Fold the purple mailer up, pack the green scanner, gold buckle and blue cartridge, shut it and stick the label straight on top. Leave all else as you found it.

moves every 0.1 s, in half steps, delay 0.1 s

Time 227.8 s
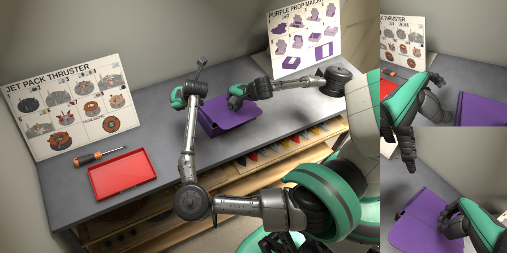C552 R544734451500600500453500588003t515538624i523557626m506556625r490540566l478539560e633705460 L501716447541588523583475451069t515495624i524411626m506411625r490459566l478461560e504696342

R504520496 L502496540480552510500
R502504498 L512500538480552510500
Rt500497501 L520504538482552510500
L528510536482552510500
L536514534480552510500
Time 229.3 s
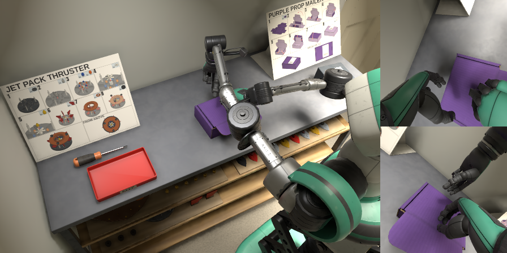C552 R544737451500600500452500588005t515536625i523557626m506556625r490540566l478539560e634706460 L526731470494583444490444418069t515495624i524411626m506411625r490459566l478461560e541682395

L502504500
hold
hold
Rt500501500
L500500500
L506506496500498500500
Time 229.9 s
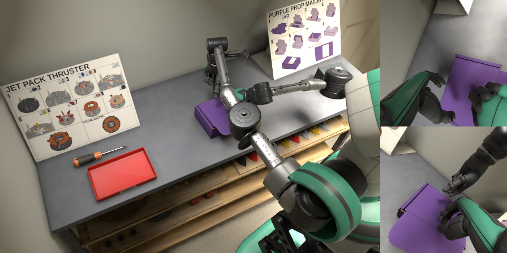C552 R544737451500600500452500588004t515537624i523557626m506556625r490540566l478539560e634706460 L527731470494583445490444417069t515495624i524411626m506411625r490459566l478461560e541682395

L510514494500496500500
L506518494500496500500
L504518498
Rt501500500 L502518496i501498500
hold
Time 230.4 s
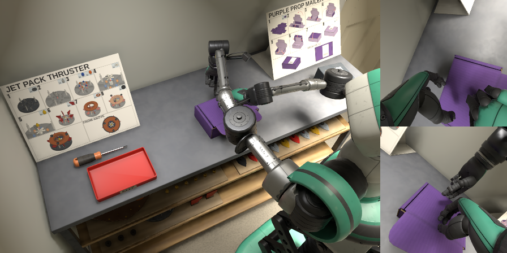C552 R544737450500600500452500588004t515538624i523557626m506556625r490540566l478539560e634706460 L528734470495584446493446416068t515496624i522415626m506411625r490459566l478461560e537685393

Li502495500
Li502494500
L500512494i502493499
L500496494i502492499
L500480494i503491500
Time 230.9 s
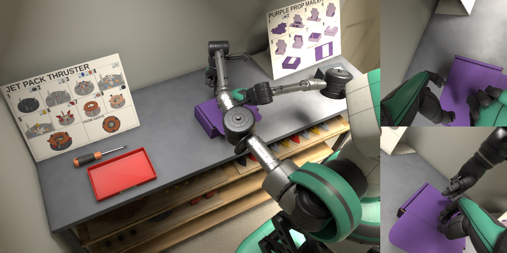C552 R544737450500600500452500588004t515538624i523557626m506556625r490540566l478539560e634706460 L528733469495584446493446416069t515496624i523412625m506411625r490459566l478461560e537685393

L500480498i502494500
L502488498i500502500
L502496498i499504500
Li499504500
hold
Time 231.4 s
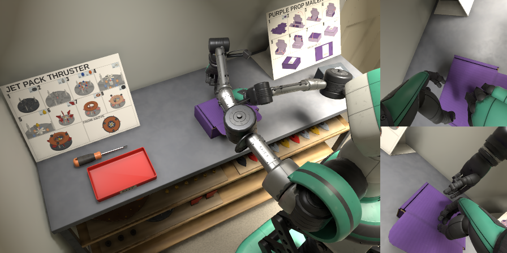C552 R544737451500600500452500588004t515537624i523557626m506556625r490540566l478539560e634706460 L528731469495583445492445417070t515496624i524410625m506411625r490459566l478461560e537683393

L500508500
L502516500
L502520498
L500518498
L500514498
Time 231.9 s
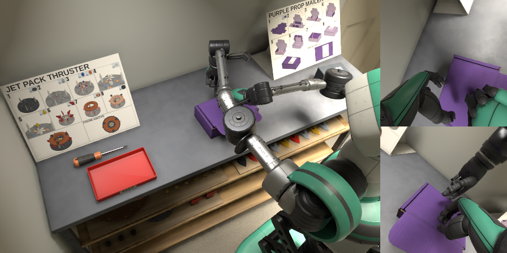C552 R544737451500600500452500588004t515537624i523557626m506556625r490540566l478539560e634706460 L529733469495584445492445417069t515496624i524413625m506411625r490459566l478461560e537685393

hold
Li500497501
Li500496501
R500498498 Li500495501
R504492488504498504500t499500500 Li500494500
R510486472510496506500 Li500493500
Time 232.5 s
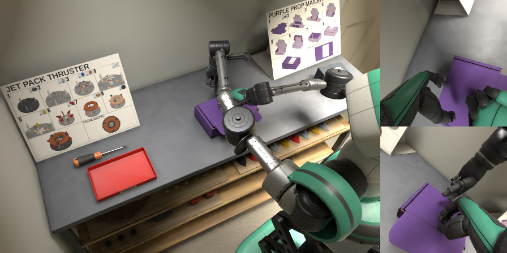C552 R544736450500600501452499588004t515537624i523557626m506556625r490540566l478539560e634706460 L529733469495584446492446416068t515496624i523414626m506411625r490459566l478461560e537685393

R522488456516496508500 Li500492500
R530496446518498510500
R524514456514500508500 Li501491500
R514528472510500506500e502510498 Li501491499
R506532486514500508500t501500500e502506498 Li501491499
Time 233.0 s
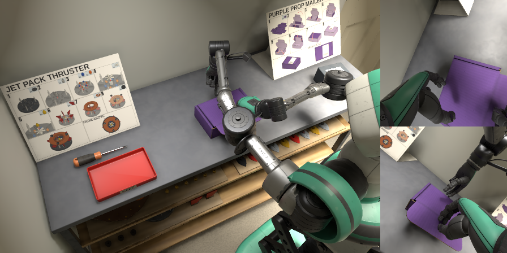C552 R550736439491599514451483586003t514538624i523557626m506556625r490540566l478539560e635709460 L529733469495584446492446416069t515496624i523413626m506411625r490459566l478461560e536685393

R502530494520500510500
R500526498524500512500 Li501490499
R500526500528500514500t501497501 Li501490499
R498524502528500516500m501501500 Li501490499
R496522504526500514500 Li501490499
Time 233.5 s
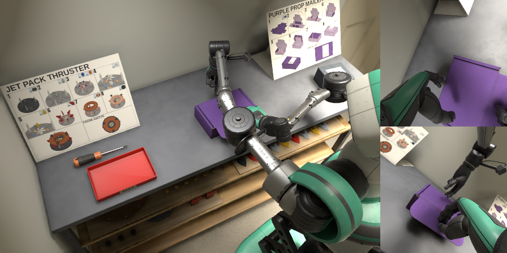C552 R550741438480591535455459579002t515539624i523556625m506556625r490540566l478539560e635710459 L529733469495584446492446416069t515496624i523412626m506411625r490459566l478461560e536685393

R496520506526500514500t501497501e490500496
R496516506526500514500t501497501i501500500
R502504498522500512500t501497501 Li502489499
R508490486518502510500t501497501i501501500
R512482476516500508500e500542480
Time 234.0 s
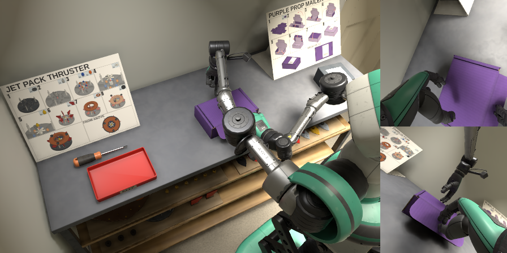C552 R551742438468577555462437567003t515538624i524556625m507556625r490540566l478539560e632710458 L529733469495584446492446416069t515496624i524412626m506411625r490459566l478461560e536685393

R514480470516500508500e524588464 Li501488498
R520482466518502508500i499500500e532600452
R522486466516502508500e526580452 Li501487498
R514494478510502506500t500501499e516546470
R504498494t500502499 Li501487499
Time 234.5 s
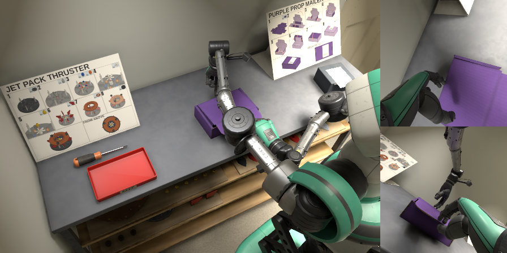C552 R555737429463567565467426558006t515535625i523556625m507557625r490540566l478539560e638730448 L529733469495584446492446416069t515496624i524412625m506411625r490459566l478461560e536685393

R500500502502500500500 Li501487499
hold
R498500504498500498500
R490494512486502492500e506512492
R484492520478502488500e510522486 Li501486499
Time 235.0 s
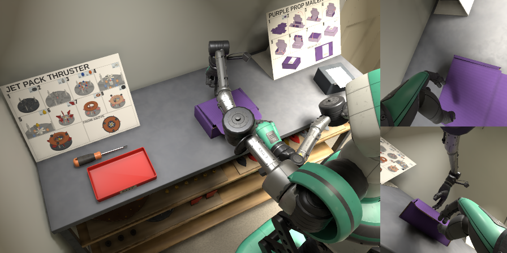C552 R556737429464567565467426558005t516537624i523556625m507557625r490540566l478539560e638731447 L529733469495584446492446416069t515496624i524412625m506411625r490459566l478461560e536685393

R486498520482500490500e512522486
R492506518e512516490 Li501486498
R492506516e510512494
R492500516e508510494 Li501485497
R492496512e506508492
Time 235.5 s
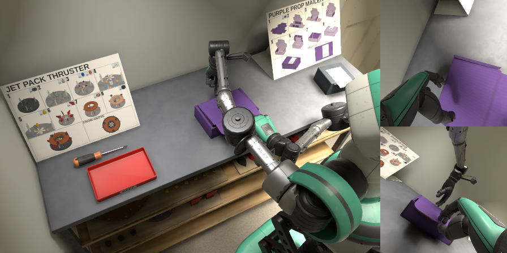C552 R553737433468575557463434566005t516537624i523556625m507557625r490540566l478539560e641735444 L529733469495584446492446416069t515496624i524412626m506411625r490459566l478461560e536685393

R494492512e504508492
R494490514e502508494 Li501485498
R492490516502500502500t500503500e504508494
R488490520512500508500e508508492
R488490522524500512500t500506499e514510494
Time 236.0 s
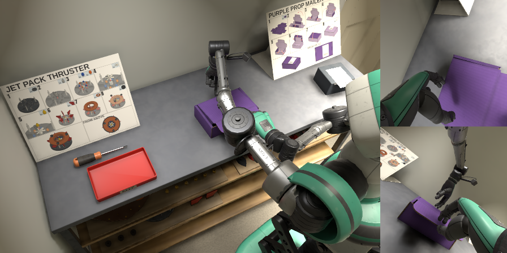C552 R551734436467574558464433565008t515533625i523556625m507557625r490540566l478539560e642738442 L528733469495584447492446416071t515496624i522408625m506411625r490459566l478461560e536685393

R488494524532500518500 Li503490499
R488498526536500520500t501508498
R490500518524500514500m499499500 Li504493499
R496502510 Li504491499
hold
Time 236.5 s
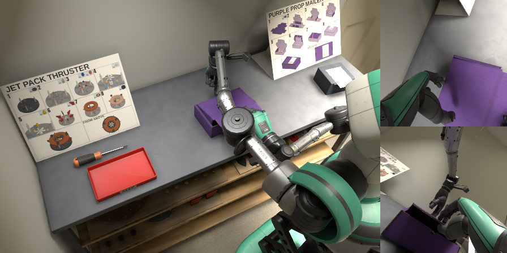C552 R549732440459553574474415546004t515538624i523557625m506557625r490540566l478539560e645738443 L529733469495585447493447416070t515496624i523410625m506411625r490459566l478461560e536685393

R498502504500500500500
R500502500
R508502486i500499500
R518500470498500498500e504516480
R520494464488500494500m500498499e506528466
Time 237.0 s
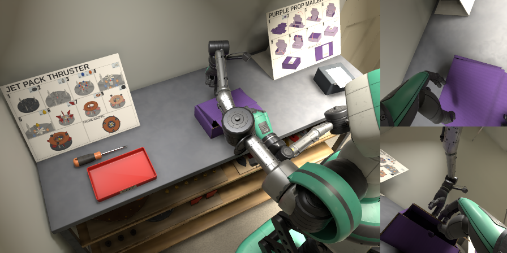C552 R550732438458553574474415546004t515539624i524558626m506558626r490540566l478539560e645739442 L528733469495584446492446416069t515496624i525413626m506411625r490459566l478461560e536685393

R516490470476500488500i500497499e504534456 Li501486498
R508488484466500480500t499502499m500497499e492530452
R502484496460500476500t499500500m500498500
R498484502456502476500t500497500i500501500m501500500 Li501486498
R498486504458502476500t500497501m500501500
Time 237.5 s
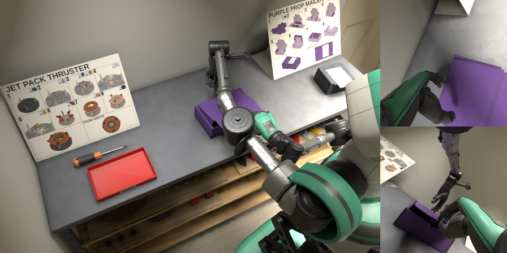C552 R553730432469577556462436567000t515540624i524555625m506555625r490540566l478539560e641745430 L529733469495584446492446416069t515496624i524412625m506411625r490459566l478461560e536685393

R498492504474500486500
hold
R500500502498500500500 Li501486498
R500500502500500500500
Li501485498
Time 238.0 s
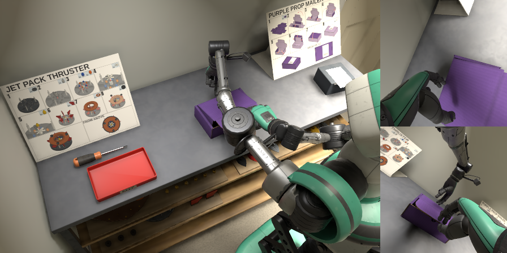C552 R554728432476588542457452576004t515537624i524556625m506556625r490540566l478539560e638745428 L529733469495584446492446416069t515496624i524412625m506411625r490459566l478461560e536685393

R494506504498500498500
R492510506
R492514508
R494516510
R494512512
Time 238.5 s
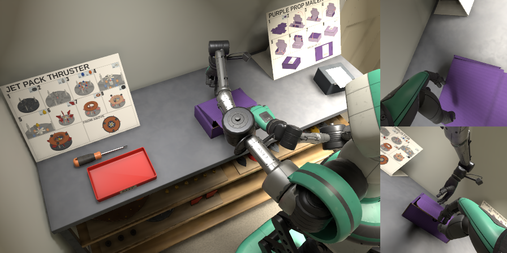C552 R552731432477588541457453577004t515537624i524556625m506556625r490540566l478539560e638746428 L529733469495584446492446416069t515496624i524412625m506411625r490459566l478461560e536685393

R494506512 Li501484498
R494504512504500502500m501501501
R494506510510498506500
R496506506516498510500
R498506506520500512500
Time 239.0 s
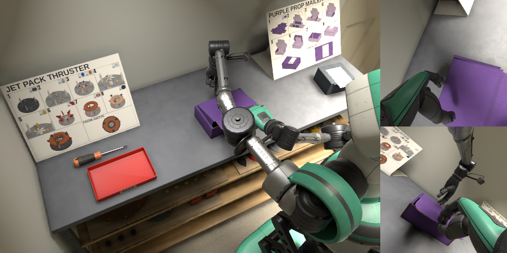C552 R551732435474585546458447574006t514535625i524556625m507557626r490540566l478539560e641746429 L529733469495584446492446416070t515496624i523411626m506411625r490459566l478461560e536685393

R496506508524500514500e520496520 Li502485497
R494506510524500512500t501504499
R494506510514500508500m499500500
Rt502505499
Rt502505499
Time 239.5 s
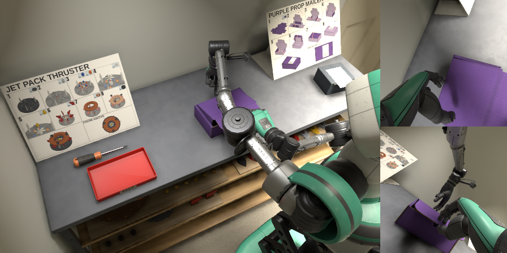C552 R551732436466573559464432564007t514535625i524556625m506557626r490540566l478539560e645745432 L528733469495584447493446416071t515496624i523409625m506411625r490459566l478461560e536685393

Rt502506498 Li503488498
hold
R496504510502500502500t502506498m500499499 Li503489499
R494504512504502502500 Li504489499
R494506514506502502500t502507498 Li504490499
R494506516506500504500t501506499i500499500m500499500
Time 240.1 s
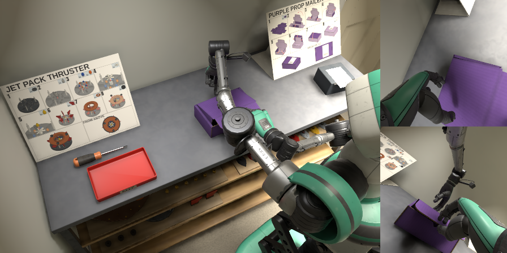C552 R550733436466571561465430562007t515534625i524556625m506556625r490540566l478539560e645745433 L528733469495585447493447416071t515496624i523408625m506411625r490459566l478461560e536685393

R494506514t501510497i499497499m500497499r500500498l501501498 Li504491499
Rr500500497 Li504492499
Rt501510497m500499500r500500497l501500497 Li504493499
Rt501511497r500500497l500500498
R496504510502500500500 Li505494500
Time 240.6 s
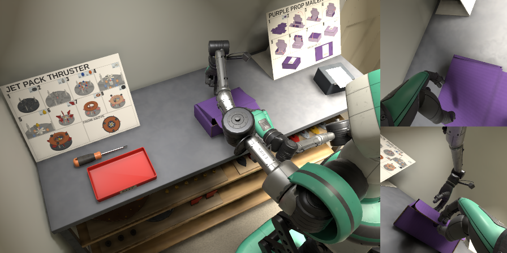C552 R550733437464570562466428561006t515534625i523554624m506556624r490540562l479539556e646745433 L528733469495585447493447415071t515496624i523408625m506411625r490459566l478461560e536685392

R494506516506500502500 L504520496i505495500
R490508520510500506500r500501499l500501499 L506522494
R488510524512502508500 L506524492i505496500
R488510524514502508500 Li506498500
Rt501510497m500498500r500500499 Li506500500
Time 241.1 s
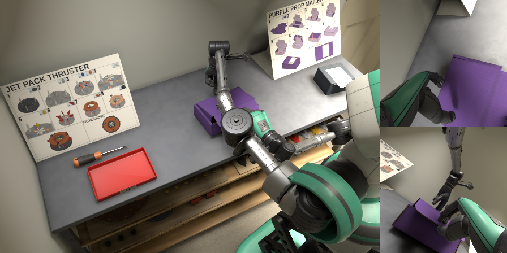C552 R548734440462562569470421554006t514533625i523553624m506556624r490541561l478540555e647745435 L528733469495586448494448415072t515496624i522405625m506411625r490459566l478461560e535685392

R494506514504500502500 L508524490i507501501
R496504510 L508524490i506501501
hold
Rt501507498
Rt501508498m500499500r500501499l500500499
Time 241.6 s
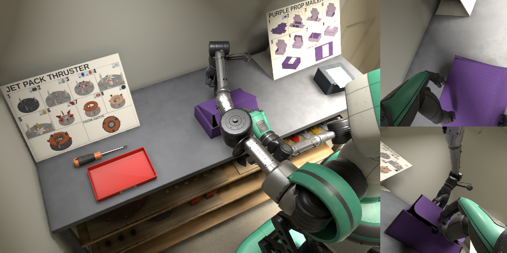C552 R548734441461560570470420552002t515537624i523553624m506554624r490541560l478540555e647745435 L528733469495585448493448415069t515496624i525413626m506411625r490459566l478461560e535685392

R498500506t501510497i500499500m500498499r500501498l500501498 Li503494500
R498498510506500504500t501511497
R496496516512500508500r499501498l500501498 Li503493499
R492498522512502506500t501508497r499501498
R490498524510502504500t500506498i500499500m500501501l501500498
R490500522504500502500t500504499i500501500m500502501l501500499 Li503493500
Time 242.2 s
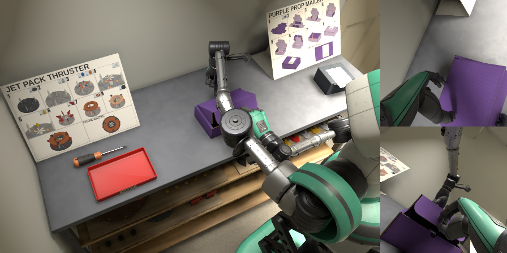C552 R547733443459553574474415546000t515538624i523553624m506552623r490543557l478542552e648744437 L528733469495585448493448415069t515496624i525412625m506411625r490459566l478461560e535685392

R492504520498500500500i500501500r500500501l501500501 Li502493500
Rt500500501r500499502l500499502
Rt500496501i501505502m500504502r501498508l501498507
Ri501506502
Ri502507503m501505503l500499504
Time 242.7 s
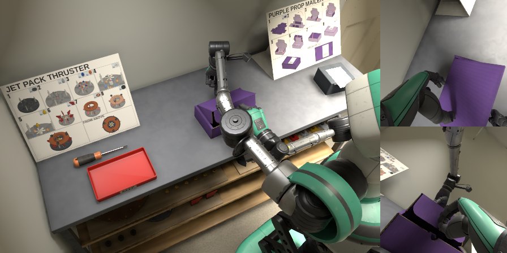C552 R546733445458553574474415546000t515539624i523552624m506554624r490541562l479540556e648743437 L529733469495585448493447415069t515496624i524412625m506411625r490459566l478461560e535685392

Rr500500502l500500502 Li503492500
Ri502507502
Ri501506502m500503501
R496502506m500503501 Li503491500
R496510508496500498500e498496504 L500520492500504500500
